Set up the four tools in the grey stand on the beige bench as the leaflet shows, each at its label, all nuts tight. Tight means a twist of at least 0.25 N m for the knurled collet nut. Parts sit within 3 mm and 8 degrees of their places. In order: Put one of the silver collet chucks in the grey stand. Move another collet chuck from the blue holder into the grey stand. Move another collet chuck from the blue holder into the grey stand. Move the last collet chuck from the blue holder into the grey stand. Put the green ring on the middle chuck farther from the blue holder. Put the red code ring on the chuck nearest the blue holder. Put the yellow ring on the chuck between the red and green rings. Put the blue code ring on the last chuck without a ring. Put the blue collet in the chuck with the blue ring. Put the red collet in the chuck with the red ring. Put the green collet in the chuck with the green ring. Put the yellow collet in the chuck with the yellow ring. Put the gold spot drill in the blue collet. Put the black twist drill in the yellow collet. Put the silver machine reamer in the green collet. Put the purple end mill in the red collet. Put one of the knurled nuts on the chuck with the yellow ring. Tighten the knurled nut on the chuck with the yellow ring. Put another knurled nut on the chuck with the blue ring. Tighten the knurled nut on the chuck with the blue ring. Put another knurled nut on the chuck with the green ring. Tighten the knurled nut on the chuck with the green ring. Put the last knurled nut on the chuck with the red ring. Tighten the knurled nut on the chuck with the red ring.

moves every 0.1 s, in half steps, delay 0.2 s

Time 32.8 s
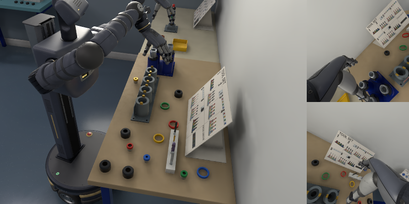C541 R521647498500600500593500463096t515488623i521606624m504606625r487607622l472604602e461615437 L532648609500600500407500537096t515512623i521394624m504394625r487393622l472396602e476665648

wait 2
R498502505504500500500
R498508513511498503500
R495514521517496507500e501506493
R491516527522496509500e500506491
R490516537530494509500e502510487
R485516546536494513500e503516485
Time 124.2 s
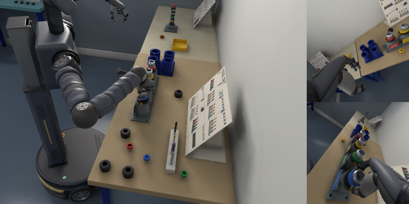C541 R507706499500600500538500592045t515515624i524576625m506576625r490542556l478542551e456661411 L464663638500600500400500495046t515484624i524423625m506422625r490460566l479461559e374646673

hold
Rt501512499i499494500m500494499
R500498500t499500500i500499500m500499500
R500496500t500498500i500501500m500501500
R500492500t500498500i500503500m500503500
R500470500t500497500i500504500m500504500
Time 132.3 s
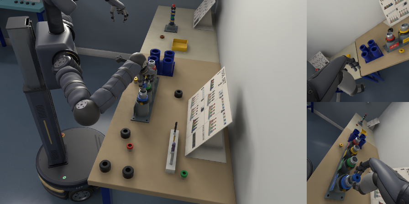C541 R507689500500600500538500592023t515528624i524565625m506567625r490542556l478542551e458659412 L464663638500600500400500495046t515484624i524423625m506422625r490460566l479461559e374646673

R500514500
R500516500t502513497r500501500
R500518500
R500518500
R500516500
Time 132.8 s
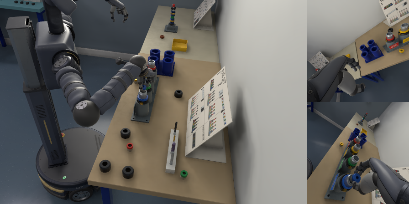C541 R507693500500600500538500593023t515528624i524565625m506567625r490543556l478542551e457660412 L464663638500600500400500495046t515484624i524423625m506422625r490460566l479461559e374646673

R500514500
hold
R497502499
hold
hold
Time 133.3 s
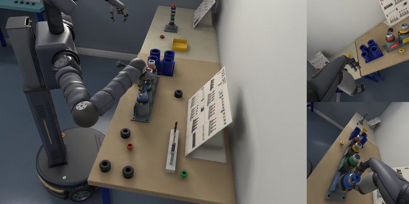C541 R507696500500600500538500592023t516528624i524565625m506567625r490543556l478542551e457660411 L464663638500600500400500495046t515484624i524423625m506422625r490460566l479461559e374646673

Rt501510498i499495499m500495499
Rt500503500i500498500m500498500
R500500500t500499500i500501500m500501500
R500494500498500501500t500498500i500502500m500502500
R499470498498502501500t500497500i500503500m500503500
R500448496500504500500t500496500i500504500m500504500
R495444478502508499500t500493500i500508500m500506500r500498503l500498503
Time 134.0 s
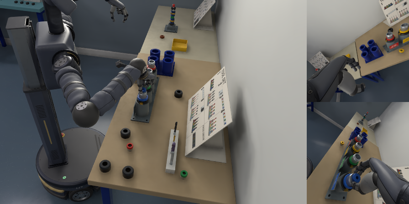C541 R507695500500600499538501592027t515526625i524567626m506569625r490543556l478542551e457660412 L464663638500600500400500495046t515484624i524423625m506422625r490460566l479461559e374646673

R490454455502510499500r500497504l500499503
R486492433500512500500r500498506l501498506
R485530420500514500500l501499503
R485550415500512500500
R484554416500510500500r500500502l500500502
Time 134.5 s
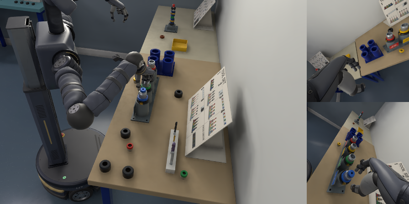C541 R505686489500600500547500589041t515519625i524575626m506575625r490540561l478540555e446665407 L464663638500600500400500495046t515484624i524423625m506422625r490460566l479461559e374646673

R482556417498510501500r500500502e418546489
R484554416498512501500r500500502
R484554418500512500500r500500502l500500502
R484554416500510500500
R484554416498510501500e431526506
